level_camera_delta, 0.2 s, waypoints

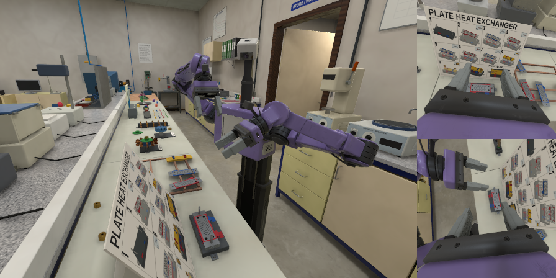R 7 136 692, 19 81 -56, -95 0 -33, 67. L 51 227 563, -83 52 -20, -24 0 97, 67. Base. Camera 1505, 1 33 94, 100 -2 0

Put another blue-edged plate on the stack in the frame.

R500499500500500500500 L456562529503514497500 B500500500
